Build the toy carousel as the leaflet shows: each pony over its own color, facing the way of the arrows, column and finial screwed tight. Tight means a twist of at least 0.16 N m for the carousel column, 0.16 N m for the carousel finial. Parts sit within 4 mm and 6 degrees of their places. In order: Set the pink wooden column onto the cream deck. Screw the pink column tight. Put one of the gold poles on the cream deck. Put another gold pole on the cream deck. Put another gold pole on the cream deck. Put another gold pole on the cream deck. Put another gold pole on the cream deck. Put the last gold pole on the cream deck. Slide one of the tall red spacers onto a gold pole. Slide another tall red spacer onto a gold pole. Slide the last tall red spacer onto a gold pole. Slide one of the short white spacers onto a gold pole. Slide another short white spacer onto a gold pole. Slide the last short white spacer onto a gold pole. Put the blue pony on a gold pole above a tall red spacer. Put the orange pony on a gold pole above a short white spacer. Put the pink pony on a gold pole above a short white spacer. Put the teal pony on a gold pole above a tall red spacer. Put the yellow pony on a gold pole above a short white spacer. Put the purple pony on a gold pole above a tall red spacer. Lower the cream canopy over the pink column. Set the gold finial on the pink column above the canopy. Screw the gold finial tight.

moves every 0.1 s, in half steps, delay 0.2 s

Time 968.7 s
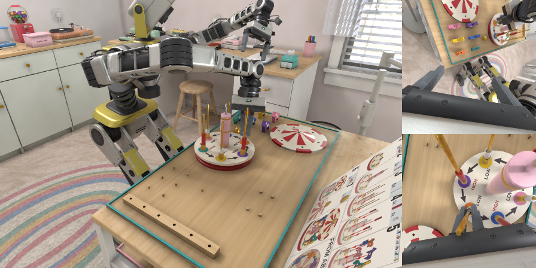C530 R541614448492593464402500521012e488543430 L559571542477586453416458465110e526556615

L498512459498540487500e546516464
Re500500500 L496506458501540484500e542504461
Re500502500 L496504458503540484500e538496461
L495498460503538482500e535490458
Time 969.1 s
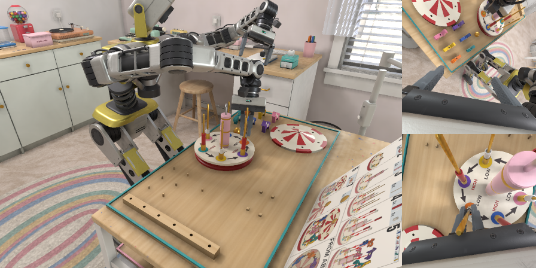C530 R541614448492593464402500520012e488543430 L558573533472587459406466493110e536562608

Re500500500 L495498462506536481500e532484459
L496496467508534479500e528476461
L497492471510532482500e523470464
L497490475510530482500e521470463
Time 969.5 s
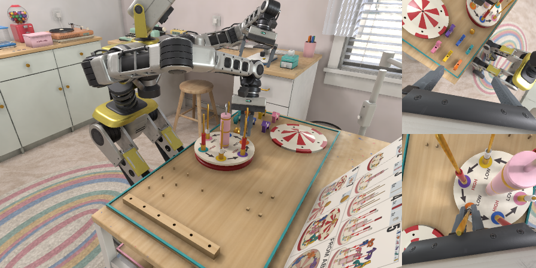C530 R541614448492593464402500521012e488543430 L557573525474592470404479519110e544560599

L498488479510528482500e517468467
L500488482512524482500e512464472
L501488486512522482500e510466471
L502488488511520484500e507470477
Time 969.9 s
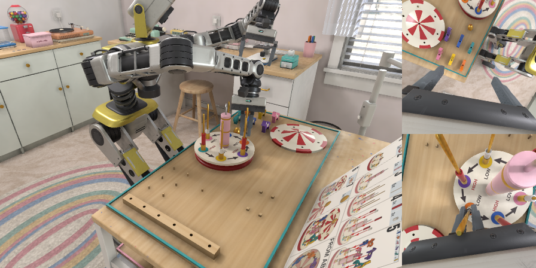C530 R541614448492593464402500521012e488543430 L556571520482597483409490539110e549553591

L502488490511516486500e504470478
L502488492509514485500e501472484
L503490494509512487500e498472487
L503492496508510491500e498476489
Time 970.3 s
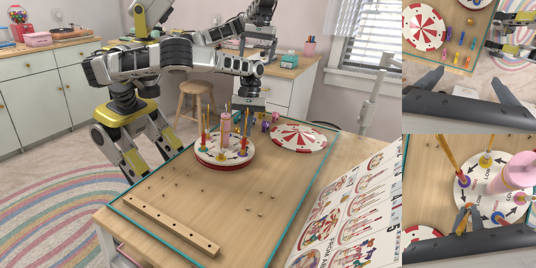C530 R541614448492593464402500520012e488543430 L557568517492599494414497551110e550546585

L500494498505506493500
L500494498503504494500
L500496498503504496500
hold
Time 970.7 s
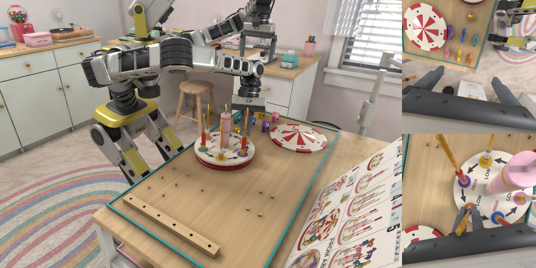C530 R541614448492593464402500520012e488543430 L557567517499600499418500557110e550541583

hold
R500500500500502500514
hold
hold
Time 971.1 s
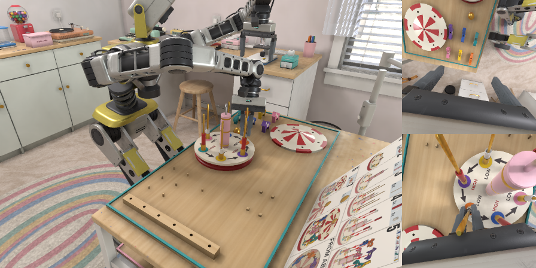C530 R541614448492593464402500521012e488543430 L557566516500600500418500558110e550541582

hold
hold
hold
hold
hold
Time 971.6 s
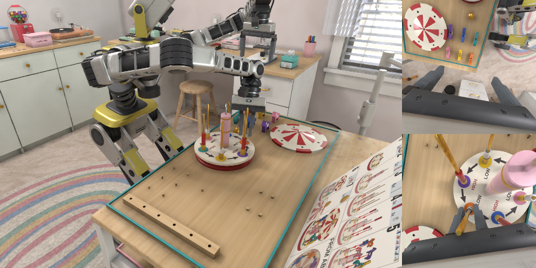C530 R541614448492593464402500521026e488543430 L557566516500600500418500558110e550541582

L500502500500500500460
R500478500 L500518492500500500460e496490501
R500448500 L496542477500500500460e499492496
R500420500 L493564464500500500464e507504485
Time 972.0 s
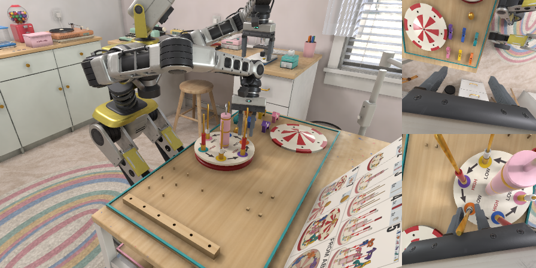C530 R541614448492593464402499521026e488543430 L557567516500600500418500558080e550541582

R498404498 L492580456
R492400488502500500500 L491586451
R481406472504500501500 L491586451
R469426451508500500500 L491586451
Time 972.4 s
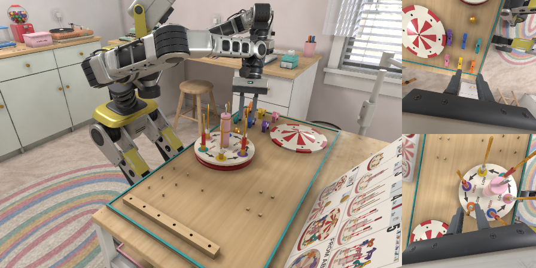C530 R541596448492593464402500521026e485535430 L556582508500600500418499558034e551541579

R455446436513500498500 L491586451
R447466425513500496500 L493584452
R442480420513500496500 L494580456
R438488423515500499500 L495562464
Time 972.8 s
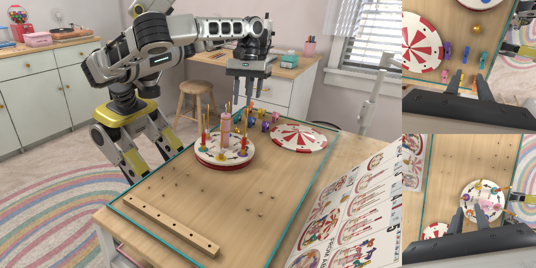C530 R533581436493595471402499521026e475527421 L554601497500600500418499558034e556547571

R431490427515500499500 L497542475
R423490436515500497500e406504441 L498522487
R417488443515500497500
R413488453515500497500
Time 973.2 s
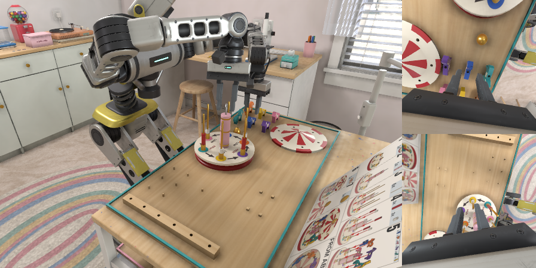C530 R519578420496598481402500521026e457528404 L553613491500600500418499558034e558552563

R408490458515500499500
R408488462515500499500
R411488466513500498500
R430492474511500498500
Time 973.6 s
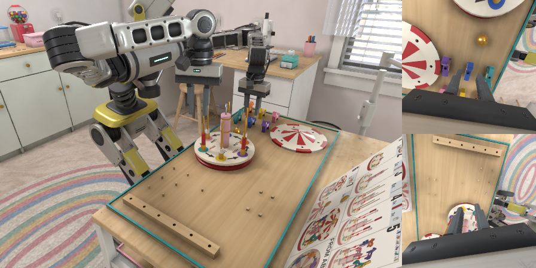C530 R499576409498600492402500521026e434531394 L553613490500600500418500558034e558553562

R452494483508500500500
R475496491
hold
R500500500
